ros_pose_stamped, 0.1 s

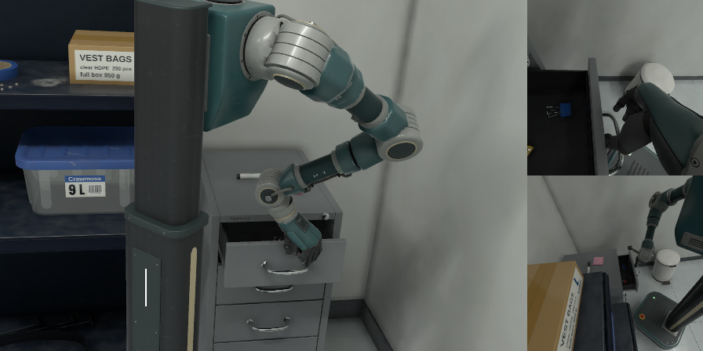R 334 -74 97, 23 23 -94, 24 -95 -18, 26, tips 12 18 124, 15 76 125, 7 43 74, -10 41 66, -21 39 59. Camera -937 -728 945, 78 48 -41, 55 -83 8
pose: {position: {x: 0.3336, y: -0.0740, z: 0.0966}, orientation: {x: -0.980, y: -0.109, z: -0.130, w: 0.105}}
gripper: {position: 0.0263}
thumb: {thumb_x: 0.0124, thumb_y: 0.0185, thumb_z: 0.1242}
index: {index_x: 0.0150, index_y: 0.0765, index_z: 0.1251}
middle: {middle_x: 0.0066, middle_y: 0.0432, middle_z: 0.0736}
ring: {ring_x: -0.0096, ring_y: 0.0406, ring_z: 0.0658}
little: {little_x: -0.0211, little_y: 0.0391, little_z: 0.0593}

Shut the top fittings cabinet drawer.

pose: {position: {x: 0.3690, y: -0.0390, z: 0.0950}, orientation: {x: -0.970, y: -0.105, z: -0.175, w: 0.134}}
gripper: {position: 0.0310}
thumb: {thumb_x: 0.0174, thumb_y: 0.0135, thumb_z: 0.1252}
index: {index_x: 0.0150, index_y: 0.0758, index_z: 0.1250}
middle: {middle_x: 0.0066, middle_y: 0.0432, middle_z: 0.0737}
ring: {ring_x: -0.0096, ring_y: 0.0401, ring_z: 0.0651}
little: {little_x: -0.0209, little_y: 0.0390, little_z: 0.0593}
